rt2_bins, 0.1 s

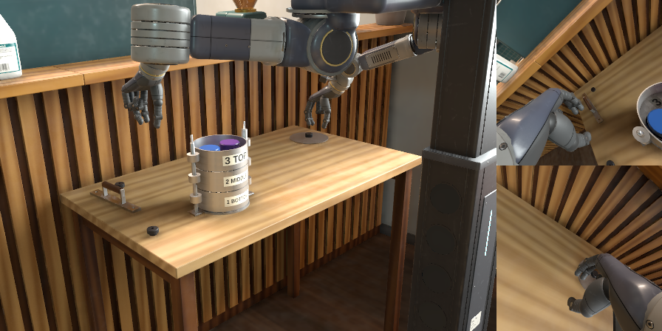R 577 -374 101, 0 10 -100, 100 -3 0, 44, tips 15 17 124, 24 76 125, 6 76 126, -10 40 66, -22 40 59. L 531 310 257, 0 0 -100, -100 1 0, 44, tips 15 -17 124, 24 -76 125, 6 -76 126, -10 -41 66, -21 -39 60. Base. Camera -538 959 579, 70 -63 -34, -68 -74 -2

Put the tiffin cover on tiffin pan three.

0 133 108 123 121 128 130 139 128 128 128 128 128 128 128 128 128 128 128 128 128 128 128 128 128 128 128 128 128 137 128 128 128 128 128 128 128 128 128 128 128 128 128 128 128 128 128 128
